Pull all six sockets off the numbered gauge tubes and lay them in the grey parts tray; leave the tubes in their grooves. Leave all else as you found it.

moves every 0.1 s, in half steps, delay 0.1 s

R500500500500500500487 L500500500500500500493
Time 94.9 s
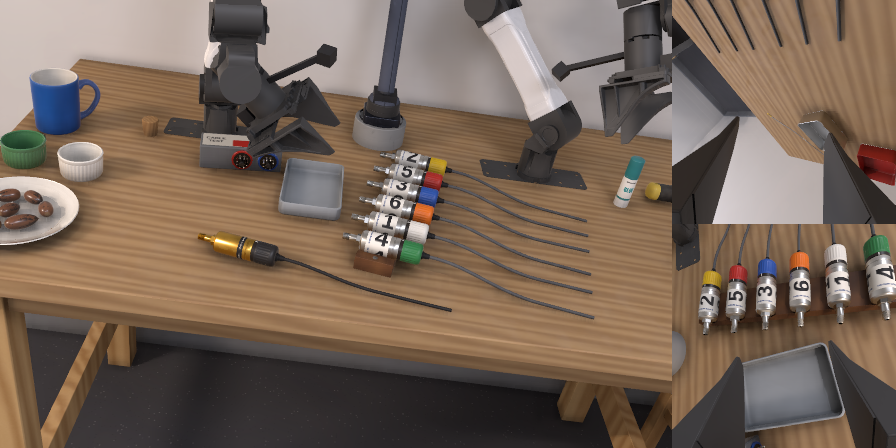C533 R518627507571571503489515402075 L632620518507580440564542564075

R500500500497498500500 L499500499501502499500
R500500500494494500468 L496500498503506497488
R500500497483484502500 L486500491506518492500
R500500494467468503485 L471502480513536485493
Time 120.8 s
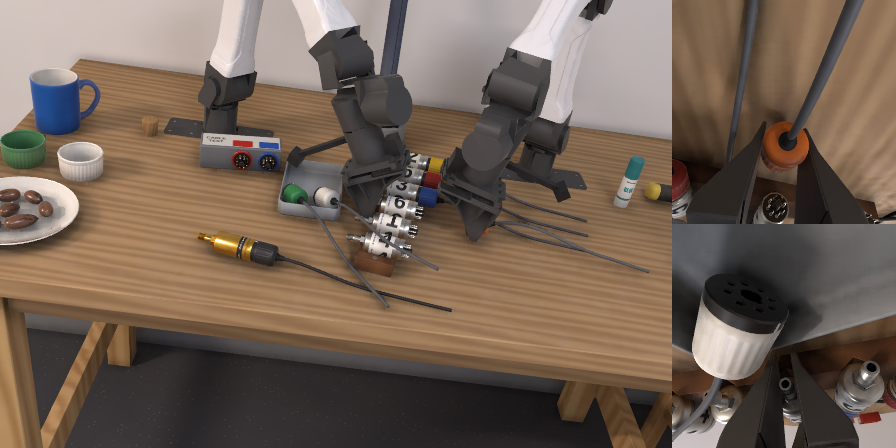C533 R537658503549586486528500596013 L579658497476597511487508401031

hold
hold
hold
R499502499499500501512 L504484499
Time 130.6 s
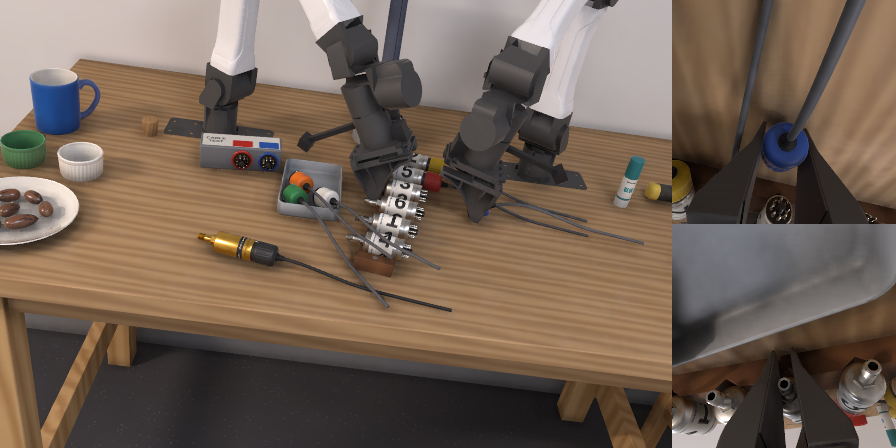C533 R540658517549586486529499596013 L582658512477597512487509401031

R500500500500500500500
hold
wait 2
R500502500499500501512 L506484497
R499500499497498500500 L507466496
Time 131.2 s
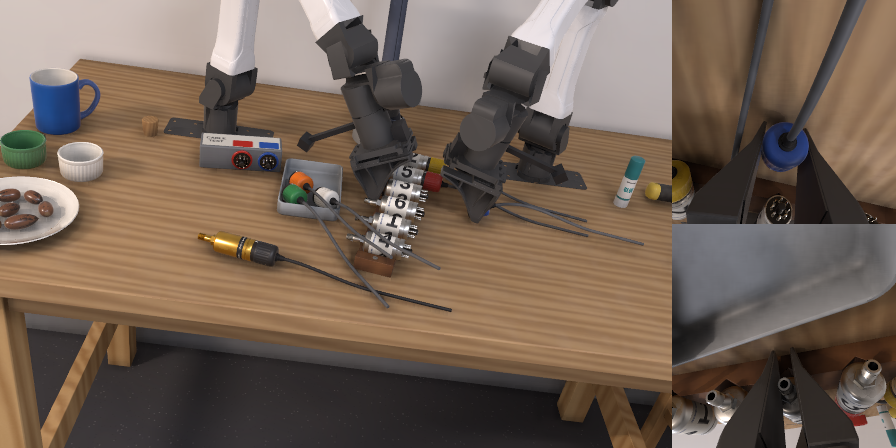C533 R540658517549586486529499596013 L582658512477597512487509401031

R497482497 L506442497
R493456498500500500500 L499428501
R465426489503508503500 L477420502
R430410477504516504500 L453426502499502499500
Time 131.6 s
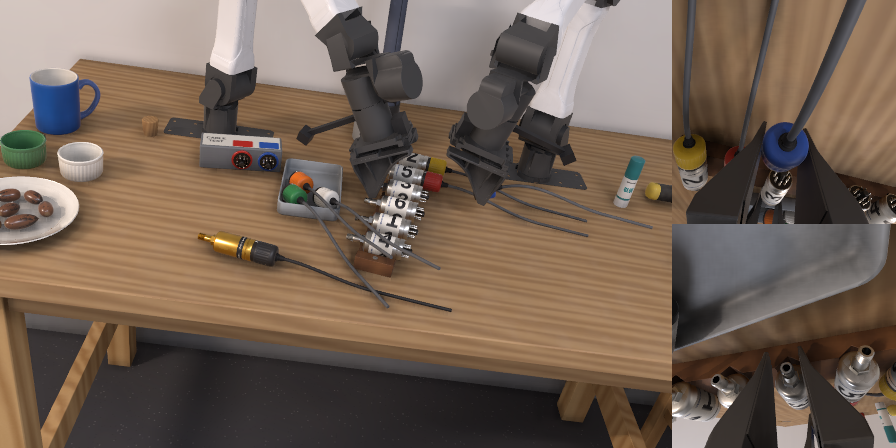C533 R539653516549586485529500596025 L582647512477597512487509401031

R390404462507524507500 L414448503499512501500
R368410453508530509500 L382474507498526504500
R356436450508534509500 L358492511498548510500
R352466451507536510500 L347498513497568514500
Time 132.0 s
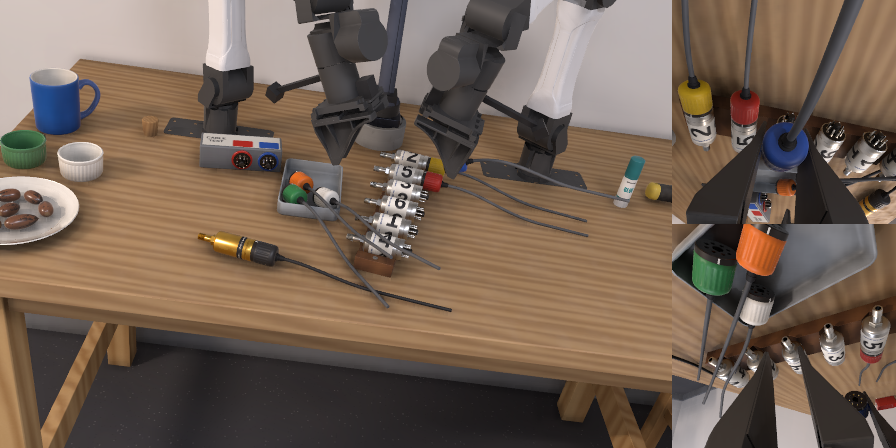C533 R519636509541589481545498589025 L565639513477596513476508403031

R358490457507534510500 L345498511496578520500
R369498460507532507500 L351496509493582522500
R395498466504526504500 L364496508495578524500
R426496473503518503500 L385498510495570521500
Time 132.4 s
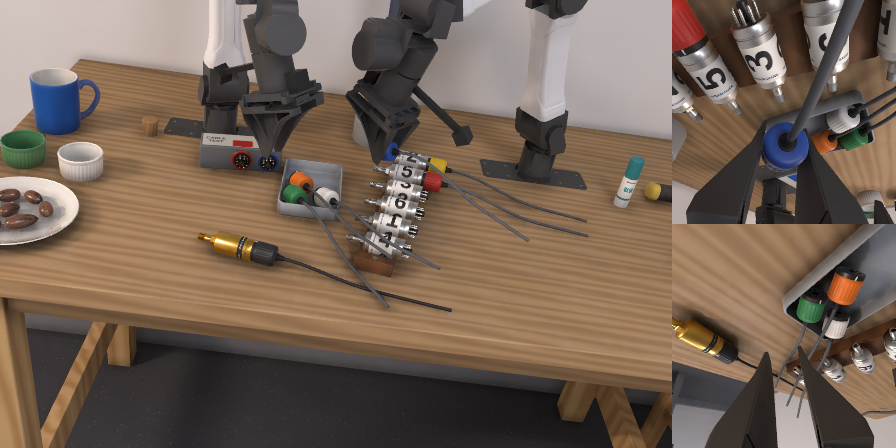C533 R492634500531592476564499577025 L536638515474594522432498427031

R460498485 L423500508498548515500
L460500507498528510500
R497500500
L496500501
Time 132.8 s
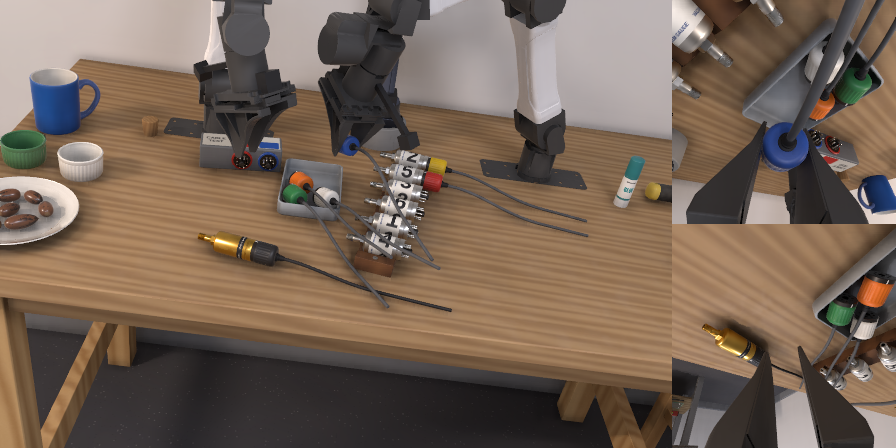C533 R485633497528592474568499573025 L524638516472592528415490449031

hold
hold
hold
hold
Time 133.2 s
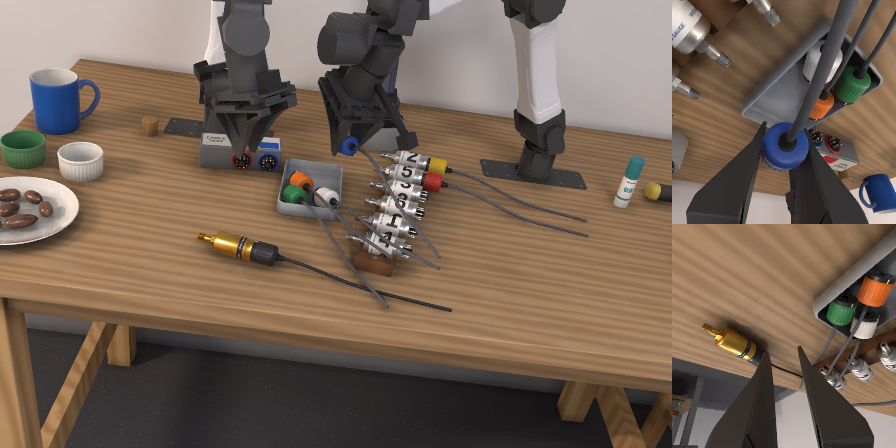C533 R485633497528592474568499573025 L523638516472592528415490449031

hold
hold
hold
L490512501
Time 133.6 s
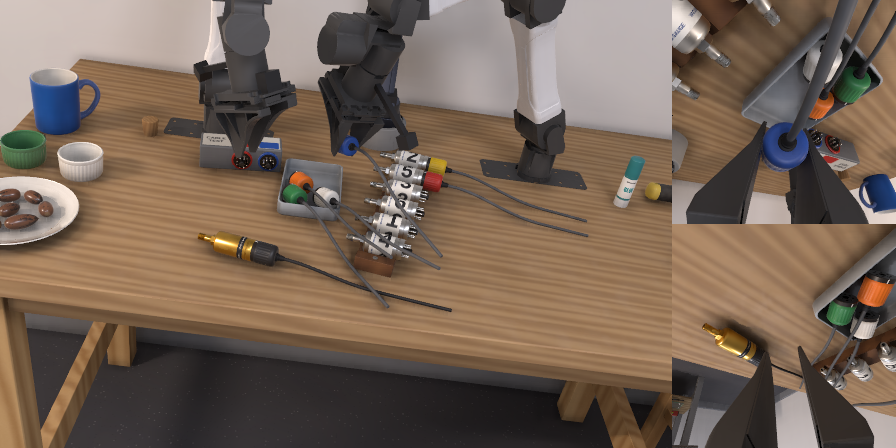C533 R485633497528592474568499573025 L523638516472592528415490449031

L480526502
L470546503
L466562504
L471574507
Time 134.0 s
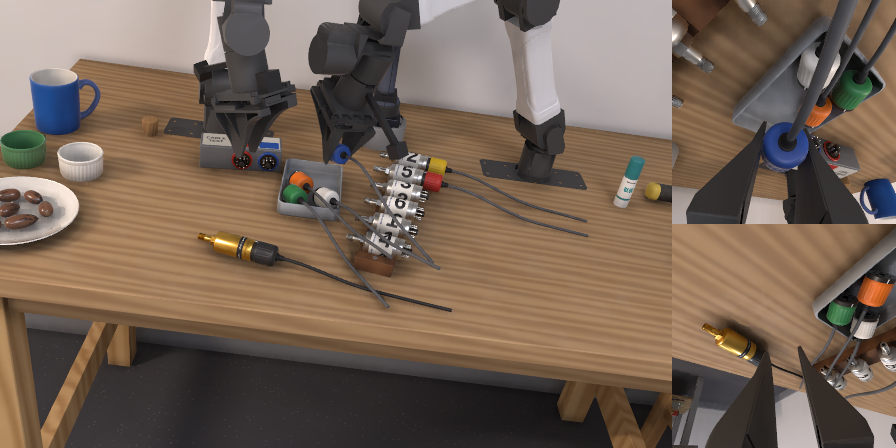C533 R485633497528592474568499573025 L520644516472592528414490450031

L481574506500498500500
L491560502
L496544498500498500510
L499524499500500500506
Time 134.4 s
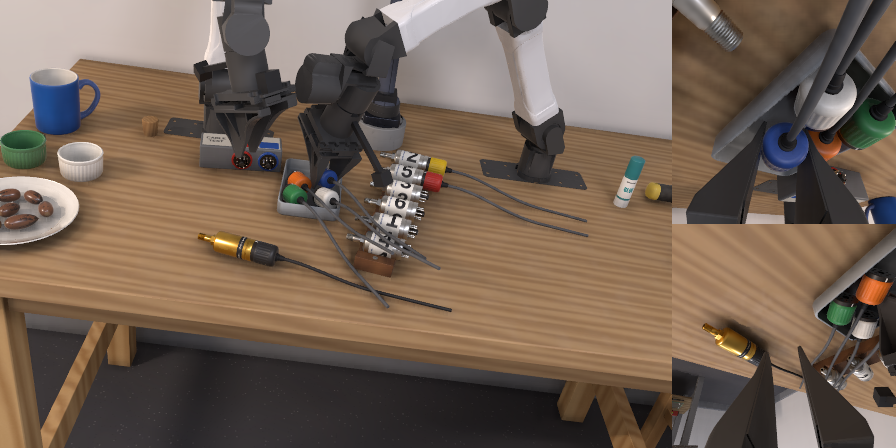C533 R485633497528592474568499573025 L517655517472592528415490449032

hold
L500508500
hold
hold
L499490499
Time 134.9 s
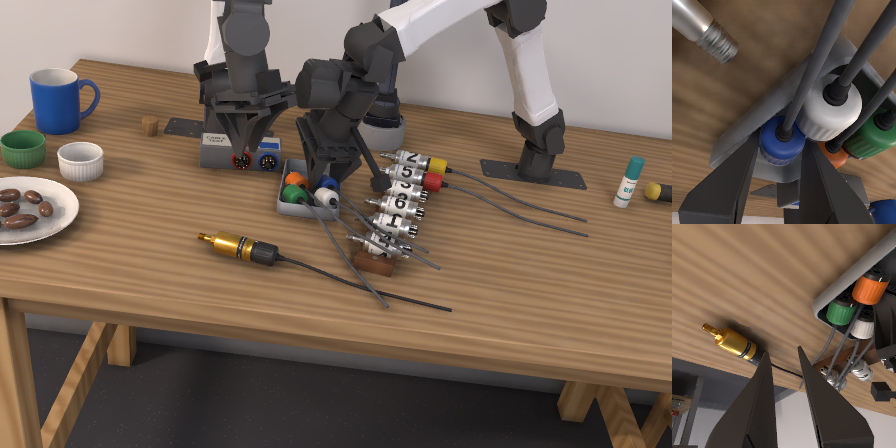C533 R485633497528592474568499573025 L517657517472592528415490449037

L499470499
L499444501
R503500503 L507426505500498500503
R511502509501496499500 L539428507501486501500
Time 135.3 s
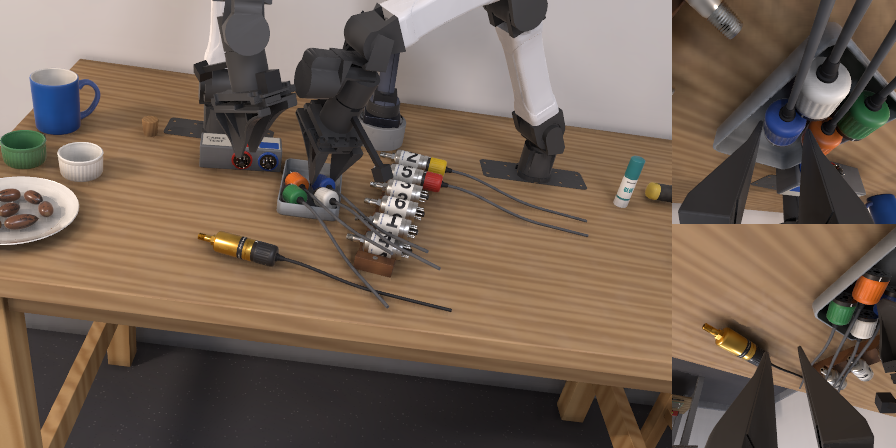C533 R485633497528592474568499573025 L517650517472592529415490449037

R525502518500494497500 L579442515506470500509
R556500541499486496500 L618460522510450502500
R588498561497478494500 L642478525514436503500
R611496574497472494500 L648492525518430505500
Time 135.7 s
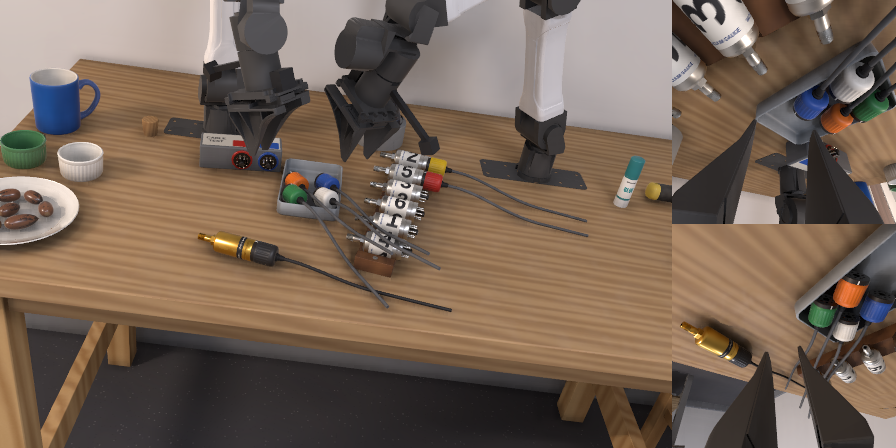C533 R492633502532592476563498577025 L533640519465590525429492431047

R625496578497468494500 L643498526520428507500
R634502584495468494500 L632500526521432508500
R633512587493468493500 L614502524521442508500
R628520586493470493500 L577502516517460506500
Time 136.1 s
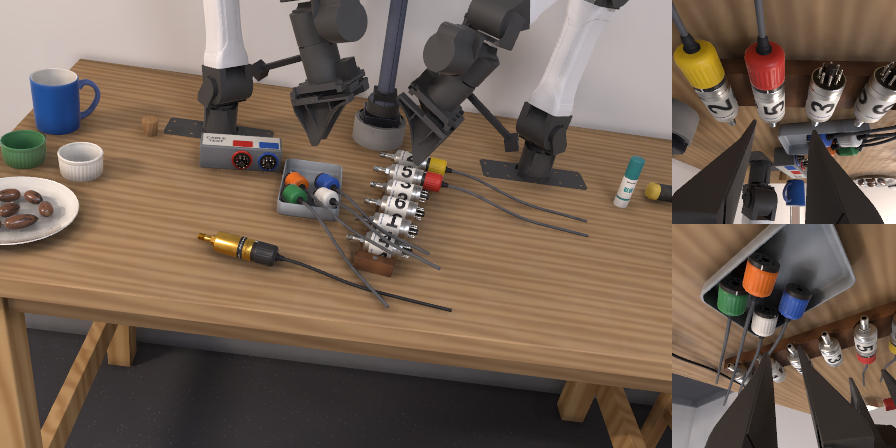C533 R516633517540590481546498589025 L559640523452586517466500406047

R617526580495472491500 L541500509
R588524563495478494500 L514498503504492502500
R562520547497484497500
R533514524499492499500 L501500504
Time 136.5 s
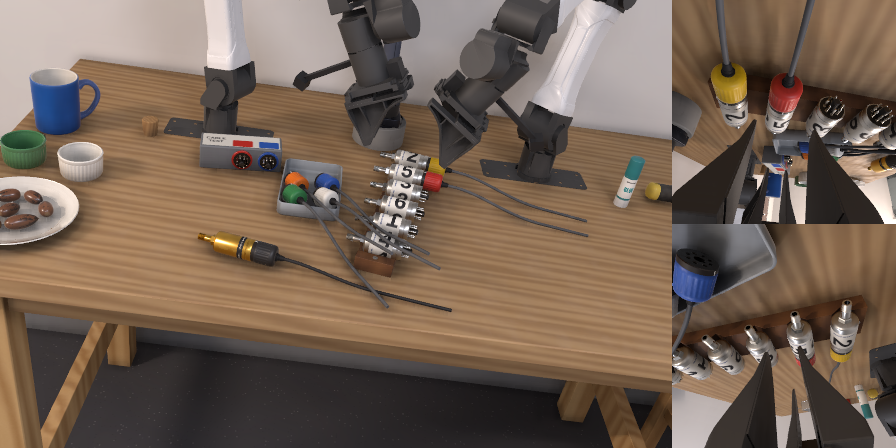C533 R536637530547587485530500595025 L566640524448584515478504402047

R514510509
hold
hold
hold
R503510497 L498508504501500501500
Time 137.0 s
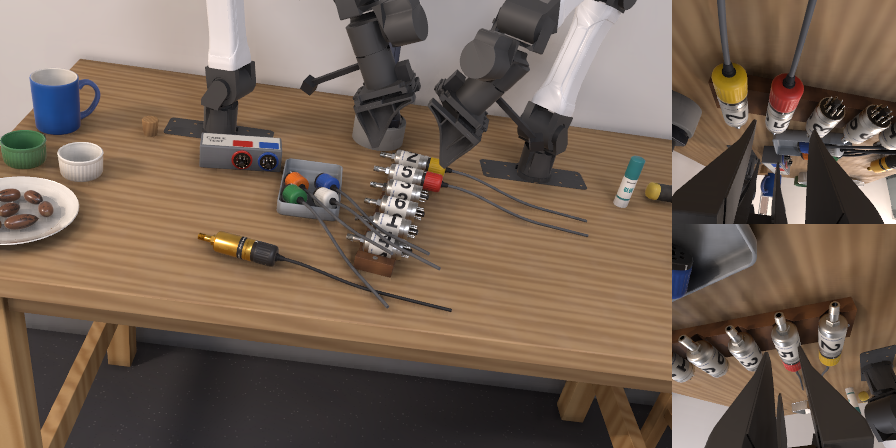C533 R539639532548587487527500596025 L566640524448584515479504402047

R507524496499502499500 L497520506503500503500
R513544496 L493536504503500506500
R516562496499500496500 L488548505503500506500
R519570497 L486556505
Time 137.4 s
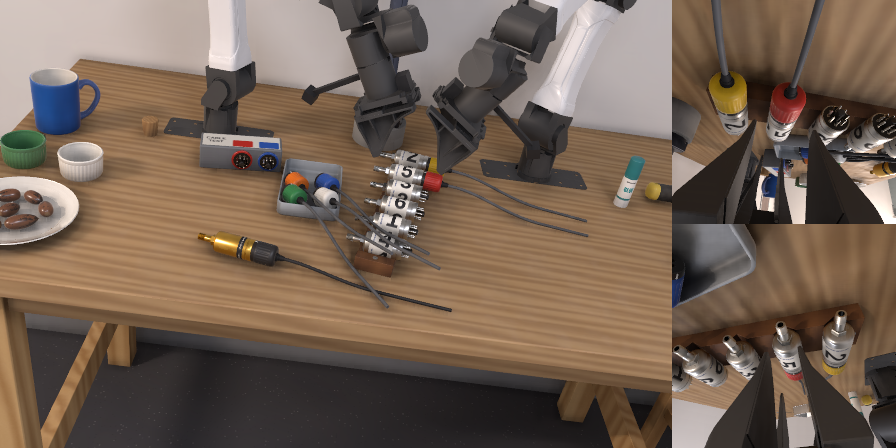C533 R540644532548587486528500596025 L566644525447583516478505403047

R519566497 L486556505
R517554498 L488546505501500501500
R511538498 L493534504
R506522497 L494520503
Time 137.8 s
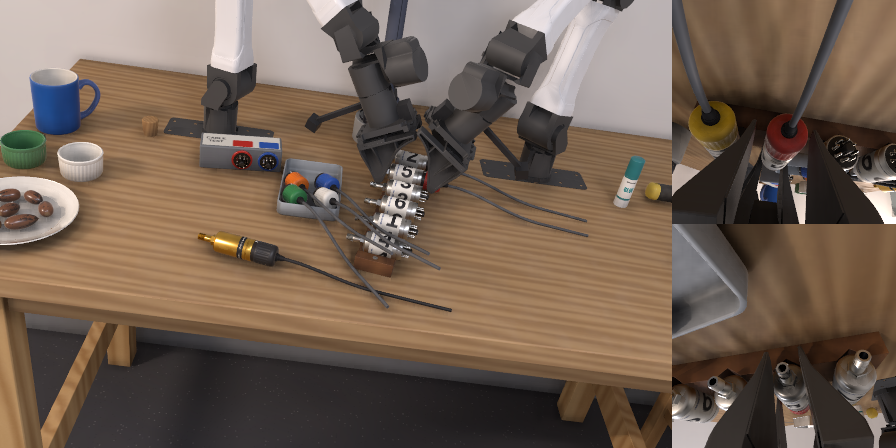C533 R543656531549586486527500596025 L563654526446583516478505403047

hold
hold
R501502501500502500490 L500500500500500500460
R501502501500502500490 L500500500500500500460
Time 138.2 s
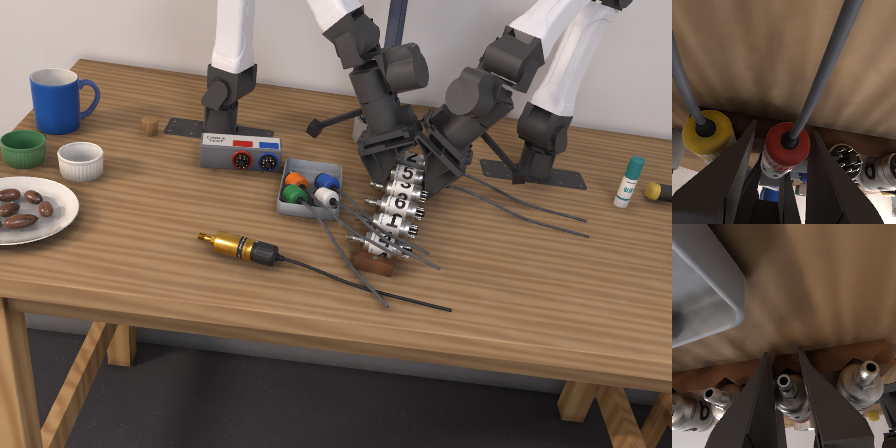C533 R544657531549586486527500596025 L563655526446582516478505403047

R500502500501500499482 L500500500500500500460
R500502500 L501500501500500500490
L499500501500500500490
L499500501501500501490
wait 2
L515504502500500494500
L534510502501498489500
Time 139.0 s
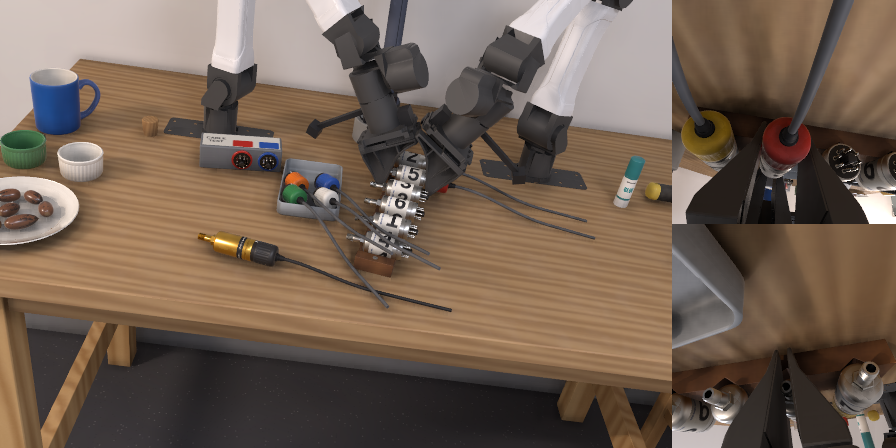C533 R544657531550586486528500596008 L563655526446582516478505402031

L558514504501496477500
R497502503501500501500 L582520507503492465500
L606520509502490452500
L630522512501488439500
